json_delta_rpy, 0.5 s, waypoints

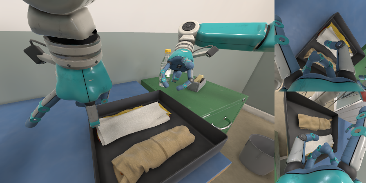R 359 -285 146, -44 61 -66, 66 71 22, 23, tips 0 -13 119, 98 0 106, 0 23 123, 17 0 79. L 362 -44 138, 30 1 -95, 95 -3 30, 31, tips 0 23 123, 98 0 106, 0 -21 123, 17 0 79. Base. Head -29 28. Camera 157 -44 287, 77 -42 -48, -48 -88 0

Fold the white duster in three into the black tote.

{"right": {"position": {"x": -4.6, "y": -56.4, "z": 55.6}, "rotation": {"roll": -6.7, "pitch": -11.8, "yaw": -1.9}, "grip": 0.19, "thumb": {"thumb_x": 0.0, "thumb_y": 0.2, "thumb_z": -0.1}, "index": {"index_x": -0.7, "index_y": 0.0, "index_z": -0.4}, "middle": {"middle_x": 0.0, "middle_y": 0.1, "middle_z": 0.0}}, "left": {"position": {"x": -5.9, "y": 79.4, "z": 59.0}, "rotation": {"roll": 0.1, "pitch": 0.1, "yaw": 0.0}, "grip": 0.24, "thumb": {"thumb_x": 0.0, "thumb_y": -0.2, "thumb_z": -0.4}, "index": {"index_x": 0.1, "index_y": 0.0, "index_z": 0.2}, "middle": {"middle_x": 0.0, "middle_y": -0.1, "middle_z": 0.0}, "ring": {"ring_x": 0.0, "ring_y": 0.0, "ring_z": 0.5}}, "head": {"pan": 0.0, "tilt": -0.1}}
